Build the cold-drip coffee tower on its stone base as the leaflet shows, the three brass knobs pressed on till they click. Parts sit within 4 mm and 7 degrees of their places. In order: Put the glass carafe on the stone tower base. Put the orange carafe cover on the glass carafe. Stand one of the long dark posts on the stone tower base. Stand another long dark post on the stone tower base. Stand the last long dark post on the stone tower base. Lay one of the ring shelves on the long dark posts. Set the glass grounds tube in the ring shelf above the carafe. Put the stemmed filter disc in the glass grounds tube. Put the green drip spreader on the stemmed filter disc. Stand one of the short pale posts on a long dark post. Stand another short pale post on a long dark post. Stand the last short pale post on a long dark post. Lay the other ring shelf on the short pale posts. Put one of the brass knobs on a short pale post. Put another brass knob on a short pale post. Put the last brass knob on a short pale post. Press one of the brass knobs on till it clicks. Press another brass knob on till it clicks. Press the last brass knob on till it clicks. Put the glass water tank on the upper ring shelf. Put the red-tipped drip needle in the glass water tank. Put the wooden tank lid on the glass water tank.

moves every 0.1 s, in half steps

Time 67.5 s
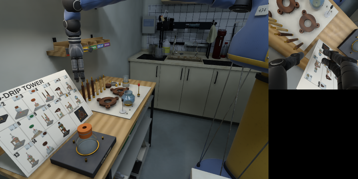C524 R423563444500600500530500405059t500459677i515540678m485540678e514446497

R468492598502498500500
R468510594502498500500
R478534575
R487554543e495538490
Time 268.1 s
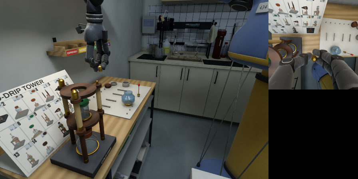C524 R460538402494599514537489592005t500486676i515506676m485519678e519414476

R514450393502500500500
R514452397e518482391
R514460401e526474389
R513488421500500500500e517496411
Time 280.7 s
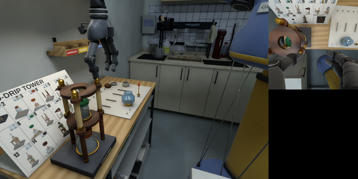C524 R469538384500600502537498593078t500450675i515550678m485551678e519415471

R506502504
R506498504t500498503
Rt500498503
hold
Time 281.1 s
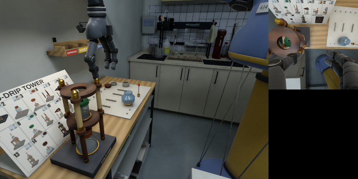C524 R469536385502600506537494593080t500448677i515550678m485551678e520413469

hold
Rt500499500
R504510500t500496500i500499500
R504496498t500501499i500497500m500497500e504496472
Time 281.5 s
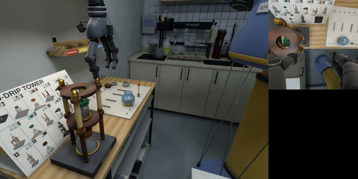C524 R470536385502600507537493593081t500447678i515550678m485551678e520413468

R504474500t500503499i500496500m500496500
R509470517t500504499i500496500m500496500
R518484543502500500500t500506499i500496500m500495499
R524514572500500500500t500500499i500502500m500502500
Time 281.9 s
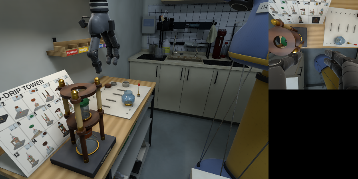C524 R472533391502600509537491593072t500452677i515545678m485546678e521409471

R525538588498500500500t500499500
R525550592496500500500
R525552590i500502500
R527550590498500502500e501524590
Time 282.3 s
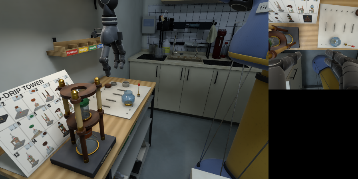C524 R476544410502600506537493593077t500450677i515548678m485549678e520413491

R529550588496500502500e505524590
R529550590
R529552592496500500500
R527552592e508566607
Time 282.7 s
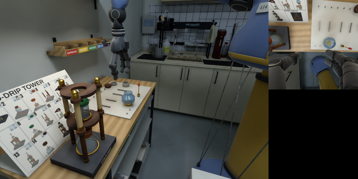C524 R481553427501600504537496593077t500449677i515549678m485549678e522418511

R527552592498500502500e512570607
R525552592498500502500e518554595
R527550590496500502500e525538586
R527554584e527546588
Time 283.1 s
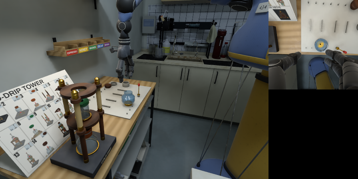C524 R487566449500600501537499593077t500450677i515549678m485549678e527429532

R525558580e527570590
R520564563498500500500
R512566537
R505556512
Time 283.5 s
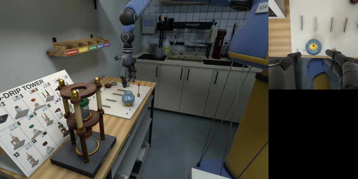C524 R490578460500600500537500593077t500450677i515549678m485549678e531441545

R502540500
R502522496
R504506498
hold
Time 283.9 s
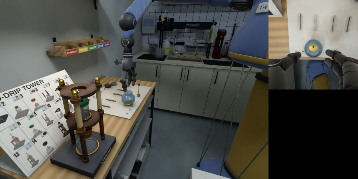C524 R490585460500600500537500593077t500450677i515549678m485549678e530445545

hold
hold
hold
hold
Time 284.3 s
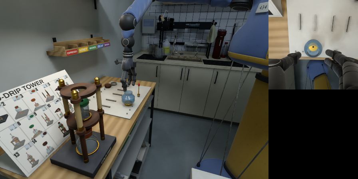C524 R490585460500600500537500593077t500450677i515549678m485549678e530445545

hold
hold
R502496496
hold
hold
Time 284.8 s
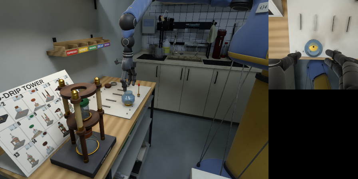C524 R490585460500600500537500593077t500450677i515549678m485549678e530445545

hold
R502510498500500502500t500505500i500495500m500495500
R500522498e500534506
R502532498t500505500i500495500m500495500e500552508
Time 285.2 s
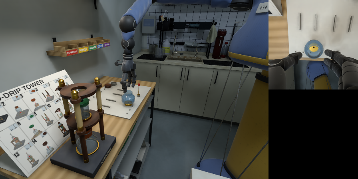C524 R490588460499600500536501593069t500453677i515545678m485545678e530447545

R500538500t500505500i500495500m500495500e500546508
R502538498t500505500i500495500m500495500
R502534498t500505500i500495500m500495500
R502518498t500505500i500495500m500495500
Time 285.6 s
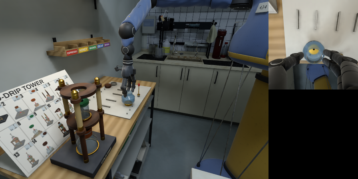C524 R490596460499600500537500593059t500459677i515540678m485540678e529454544

Rt500505500i500495500m500494500
Rt500505500i500495500m500494500
Rt500505500i500495500m500494500
Rt500501500i500499500m500499500
Rt500509498i500493499m500493498
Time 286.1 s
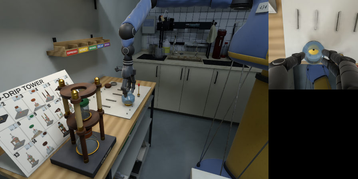C524 R490596460499600500537501593049t500464677i515536678m485535678e529455545

Rt500519494i500486496m500486496
Rt500526491i500481494m500480494
Ri500481495
Ri500480495m500480495
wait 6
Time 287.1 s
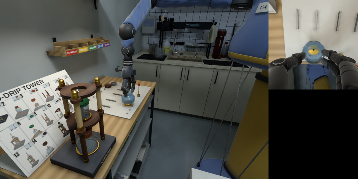C524 R490596460499600500537501593047t500465676i515535678m485534678e529455545

R502480498
R502462498
R502444496
R502436494
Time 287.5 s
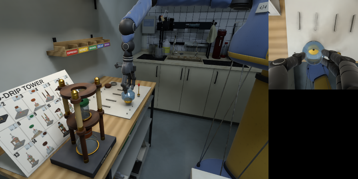C524 R490589460499600500537501593047t500465676i515535678m485534678e530452546

R499438490
R499450490500500500500
R500470492
R502486496
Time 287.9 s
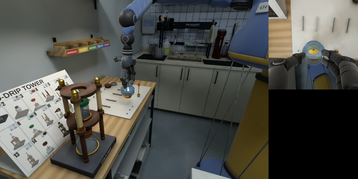C524 R489581458499600499537501593047t500465676i515535678m485534678e531447547

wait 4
R502496498
R502498498
hold
hold
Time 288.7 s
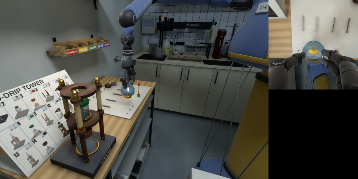C524 R489581458499600499537501593047t500465676i515535678m485534678e531448547

hold
R502464496e502480498
R501432490
R495408476
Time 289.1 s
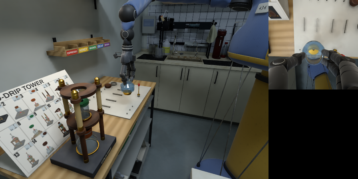C524 R489573457499600499537501593047t500465676i515535678m485534678e531444547

R490404461502500502500
R483408441
R476418426502500502500e477456441
R473432416e474460430
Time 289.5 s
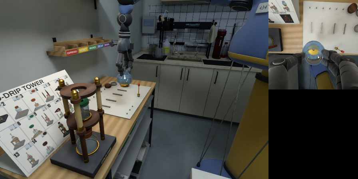C524 R484555445497600500537501593047t500465676i515535678m485534678e529434539

R471436412502500502500
R475442410502500504500e475456410
R473440410502500504500e482438405
R473440410502500504500e485446407
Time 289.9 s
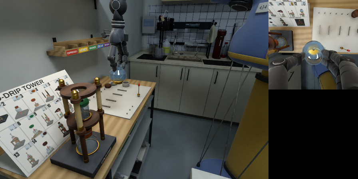C524 R478543426495600501537500593047t500465676i515535678m485534678e524423521

R473440410502500504500e485468413
R473442410e487476415
R471442410500500504500e489476411
R473444408502500504500e498460402
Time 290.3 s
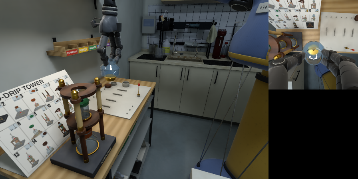C524 R472534410494600502537500593047t500465676i515535678m485534678e521416502

R473442408502500504500e504448394
R473440408502500504500e506456398
R473440410500500504500e506472404
R473444412500500504500e506486404
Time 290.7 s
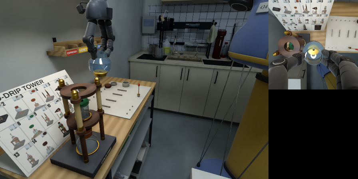C524 R465521389492600503537500593047t500465676i515535678m485534678e522406481

R471442410502500506500
R473444408
R473448408502500504500e525474383
R473472410502500504500e525486381
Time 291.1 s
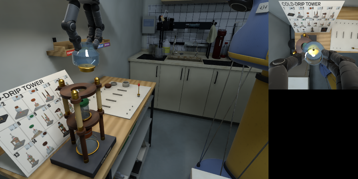C524 R458511370490599504537500593047t500465676i515535678m485534678e526402459

R477496415e516514391
R485532443500500504500
R491552475
R498550498
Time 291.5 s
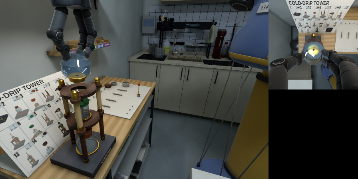C524 R454518360488599505537500593047t500465676i515535678m485534678e527406444

R504532500
R506512498
hold
hold
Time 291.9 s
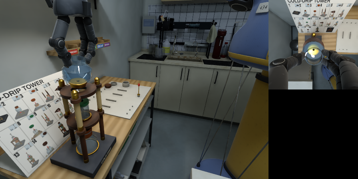C524 R454521360488599505537500593047t500465676i515535678m485534678e526408444

hold
hold
hold
R502496500
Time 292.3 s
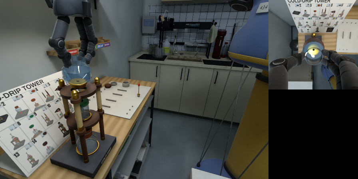C524 R454521360488599505537500593047t500465676i515535678m485534678e526409445

hold
R504496498
R504502500
R502510500
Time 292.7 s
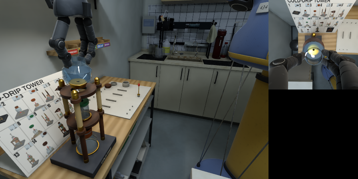C524 R454522360488599505537500593047t500465676i515535678m485534678e525409445

R502514502502500502500
R502510500
R506504498
R508500496
